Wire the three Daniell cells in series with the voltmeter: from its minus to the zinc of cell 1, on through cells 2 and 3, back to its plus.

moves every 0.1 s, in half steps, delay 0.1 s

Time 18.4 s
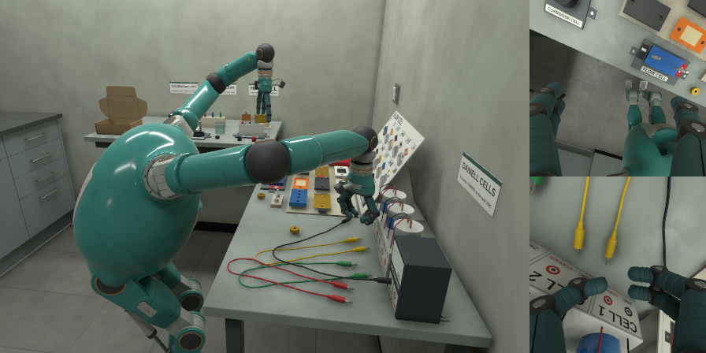C521 R564618474504600503442500581021t500480629i512519630m488519630e502560426 L499572606500600500522500402126t500575645i512426647m488426647e445547647

R505502594500474500500e532490558
R503502581500482500500e527492553
R501500555500490500500
R501502529
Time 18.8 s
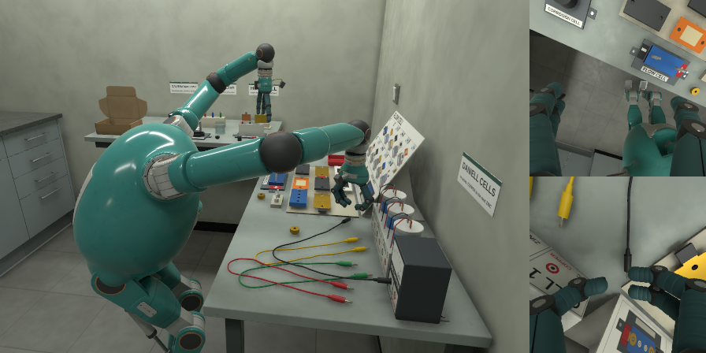C521 R564619492503600503430500572021t500480629i512519631m488519630e508558437 L499572607500600500522500402126t500575645i512426647m488426647e445547647

R501500511
hold
hold
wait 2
R499500498
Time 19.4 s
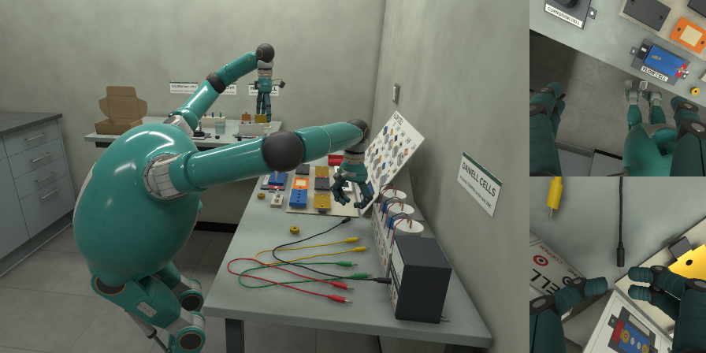C521 R564619493504600503430500572021t500480629i512519631m488519630e509559438 L499572606500600500522500402126t500575645i512426647m488426647e445547647

hold
hold
hold
R493514495500498500500
R488532490
